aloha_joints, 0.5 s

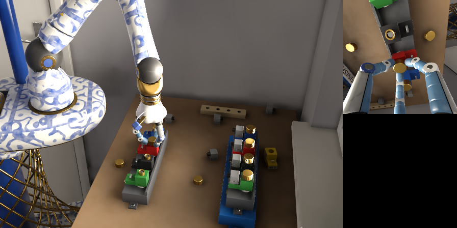R joints -19 39 -57 127 53 43 167, 375 -171 919, 1 1 -100, -46 89 1, 26, tips 0 -21 147, 19 10 146, -18 10 146. Torso joints 586. Base. Camera 301 -1218 1758, 10 81 -58, 99 -13 0
[-0.330, 0.685, -1.001, 2.223, 0.933, 0.744, 2.909, 0.19, 0.000, -0.021, 0.147, 0.019, 0.010, 0.146, -0.018, 0.010, 0.146, 0.586, 0.000, 0.000, 0.000]

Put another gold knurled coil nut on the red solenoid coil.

[-0.183, 0.574, -0.810, 2.224, 0.752, 0.640, 2.131, 0.24, 0.000, -0.024, 0.147, 0.023, 0.012, 0.146, -0.022, 0.013, 0.146, 0.586, 0.000, 0.000, 0.000]
